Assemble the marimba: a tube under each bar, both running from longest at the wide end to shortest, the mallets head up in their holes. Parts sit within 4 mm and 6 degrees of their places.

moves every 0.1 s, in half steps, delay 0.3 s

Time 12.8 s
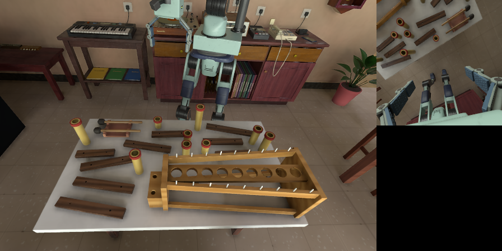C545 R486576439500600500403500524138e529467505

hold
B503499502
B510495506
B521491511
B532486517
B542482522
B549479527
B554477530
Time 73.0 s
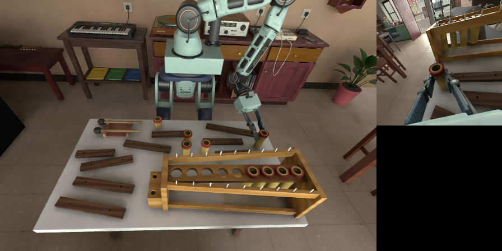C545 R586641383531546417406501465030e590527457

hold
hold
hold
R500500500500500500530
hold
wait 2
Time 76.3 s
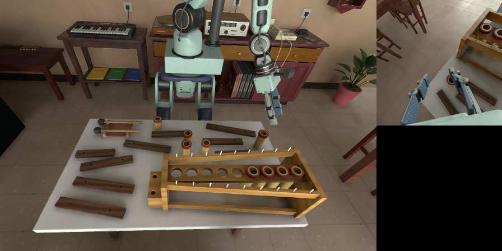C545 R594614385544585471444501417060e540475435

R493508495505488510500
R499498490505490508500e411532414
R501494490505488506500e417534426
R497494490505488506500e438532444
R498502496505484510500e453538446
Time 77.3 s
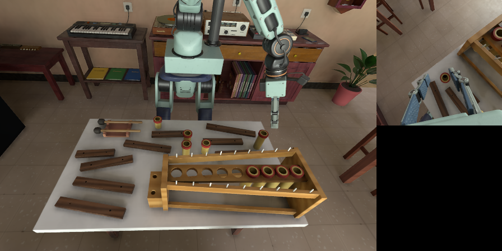C545 R591614381530595489467499406060e508487402

R492518497502474524500
R494522499502474524500
R498522498500480518500
R498520498499488510500
R498514500498494504500
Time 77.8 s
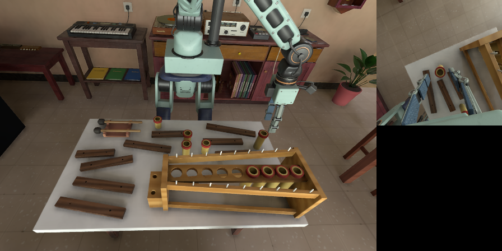C545 R588617379512599499490500400060e510498392

R500506500
hold
hold
R500510500
R500522502500500502500
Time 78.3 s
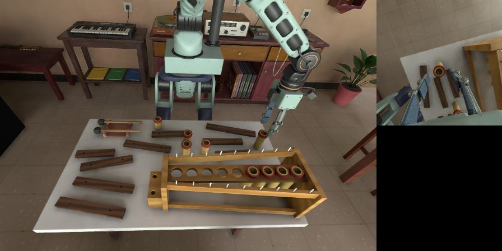C545 R588622379500600500504500400060e516502390

R500532502e509522487
R500534500
R498528500
R500518500500500500470
R500510500
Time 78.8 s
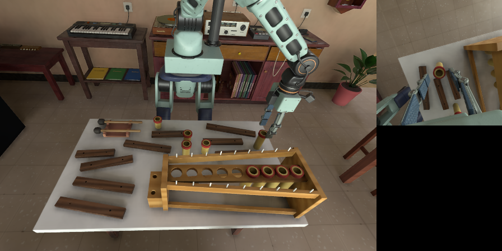C545 R588626379499600500504500400060e518505389

R500504500
hold
hold
R500500500
hold
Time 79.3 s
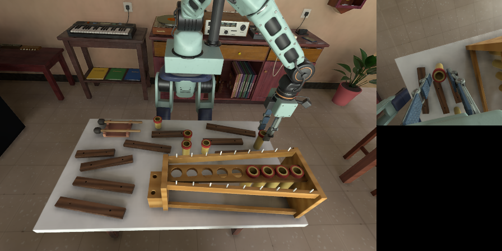C545 R588631379499600500503500400049e519507387

hold
hold
R500488500
R500470500
R500444500
R500420500
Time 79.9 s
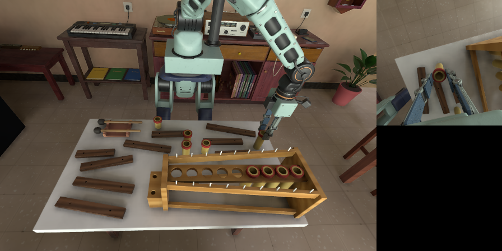C545 R588631379499600500503500400039e519507387

R498404498e470456527
R493400493e464458528
R479406474e460464524
R466414455e456472520
R454426438e451482515
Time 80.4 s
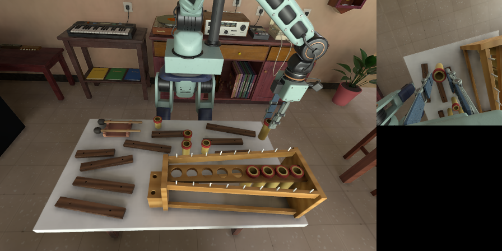C545 R587611379500600500504500400039e514498393

R447440429e455490508
R442450423e456498504
R440456421
R438462420
R438464420
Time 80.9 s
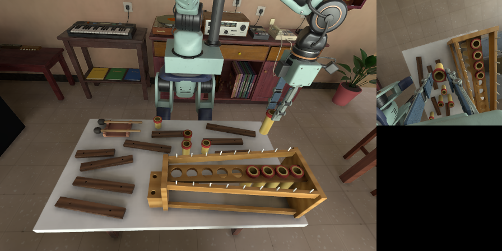C545 R576591364500600500504500400039e502491398

R436468420
R436472418
R438480420e478524484
R440490423498500500500
R450510435
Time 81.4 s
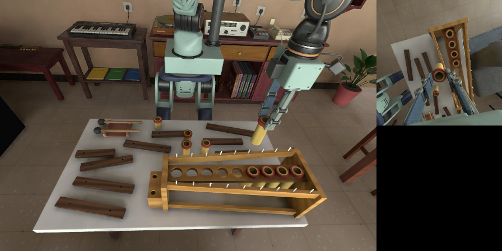C545 R559581342500600501504501400039e493493397

R461530451
R479544472
R493548489
R500538498
R500524500
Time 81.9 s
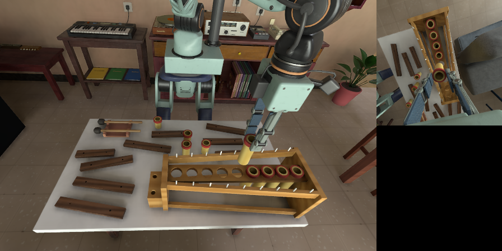C545 R546583325500600500504500400039e489500392

R500510500
hold
hold
R500508500
R500516498
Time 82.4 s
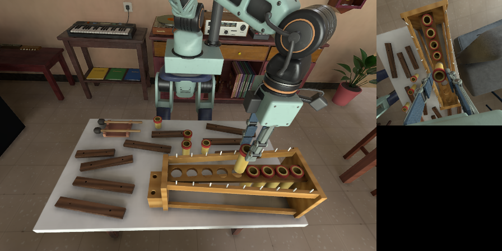C545 R546590324500600500504500400039e489503390

R500522498
R500522498
R500522500e493514493
R500524500
R498540498
R498556498
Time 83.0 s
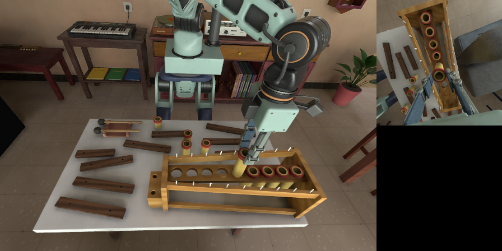C545 R546594324500600500503500400039e489505389

R500564500
R500562500
R500550500
R500536500
R500522500
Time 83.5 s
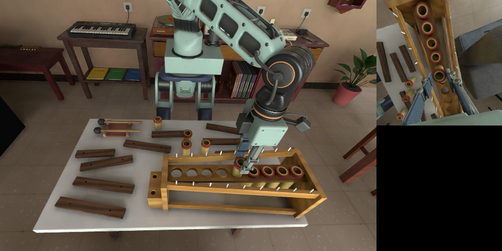C545 R545605324500600500503500400039e488511386

R498514500
hold
hold
R500502500500500500510
R500502500500500500505
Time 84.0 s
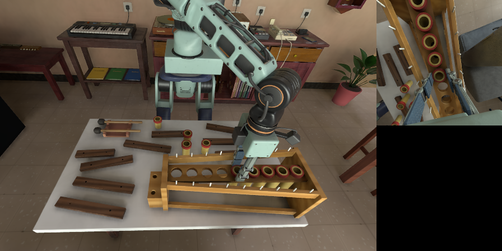C545 R545616324500600500504500400039e489514384

hold
hold
R500498500
R500488500
R500474500500500500516
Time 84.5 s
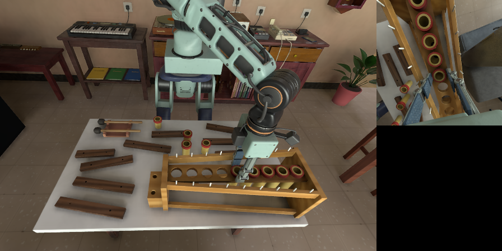C545 R545616324500600500504500400044e489515384

R500452500e493482511
R496434502e489474515
R485436513
R473448531
R453472551
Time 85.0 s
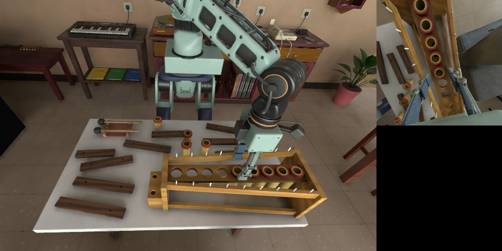C545 R545608324500600500503500400060e488512385

R438492566
R433510573
R433520573502502500500e442470550
R433530573e444478548
R430536571
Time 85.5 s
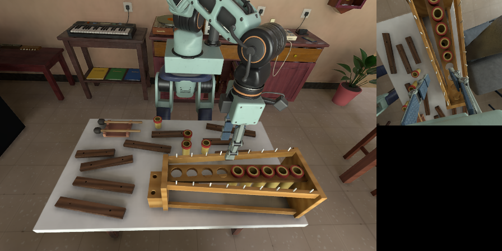C545 R533600336500600499504499400060e478500395

R432542569
R438548562
R447556553
R458558542502500500500
R471556529e480520496
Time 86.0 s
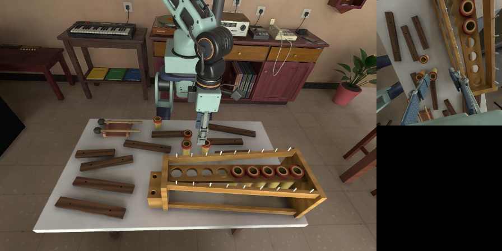C545 R515609355500600499503499400060e464493409

R483548516
R492536505
R498520500
R500508500
hold
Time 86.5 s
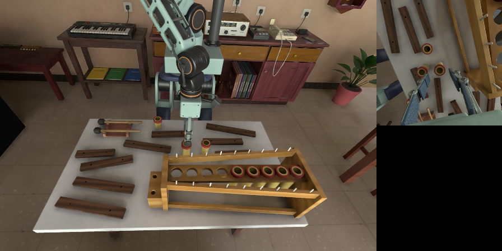C545 R507623363500600500503500400060e459495410

hold
R500500500
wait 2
R500510498
R500520496
R500530498
R500532500
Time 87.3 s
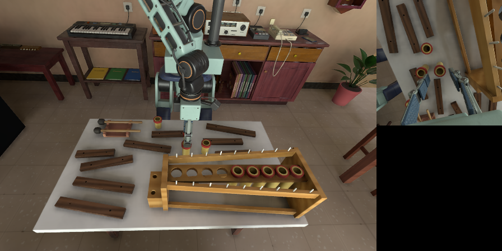C545 R507625363500600500503500400060e459497409

R500526500
R500516498500500500470
R500508500
R500504500
hold
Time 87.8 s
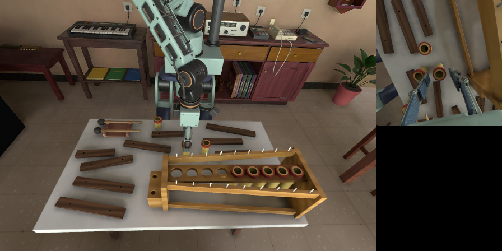C545 R507632363500600500503500400060e459500405

hold
R500488500
R500472500
R500446500e495472531
R500424500e494462543
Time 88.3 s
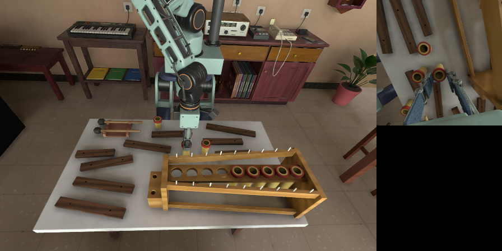C545 R506633363500600500503500400039e460501404

R500406500e497454551
R502398500e499454554
R504396496e503458554
R507402489e508466541
R521410470e513480515
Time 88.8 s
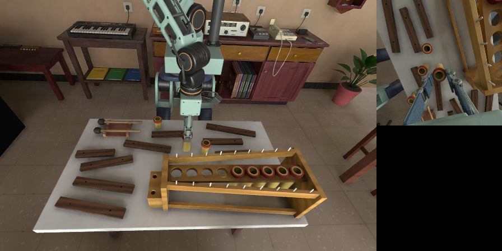C545 R506617363500600500503500400038e459492413

R535424448e521496484
R548442431e530512457
R557456420e536522440
R558466416e540528434
R558472414e544532434
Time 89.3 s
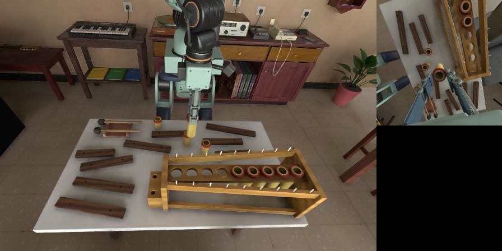C545 R511592357500600500503500400038e462485420

R556482414496500500500e550538433
R554492418e552540437
R546510433e545540445
R535528448498498500500
R519542470
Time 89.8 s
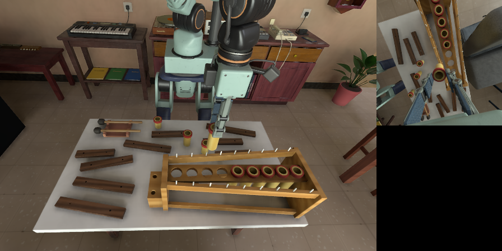C545 R526583335500600501503501400038e474494402

R507546489
R500536498
R500522500
R500510500
hold
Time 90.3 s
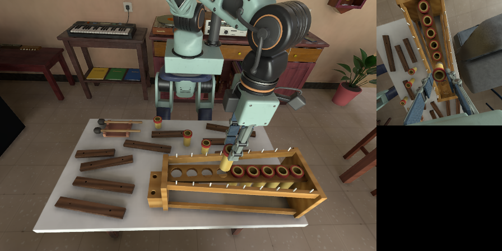C545 R534590323500600500504500400038e482503392

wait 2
R500500500
hold
R500502500
R498508500
R498516500
R498520500
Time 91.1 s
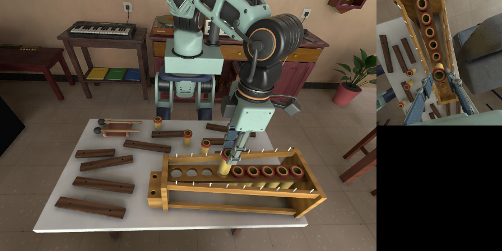C545 R534593323500600500504500400038e481504391

R500522500
R500530500
R500540500
R500554500e495526486
R498560500e494530484
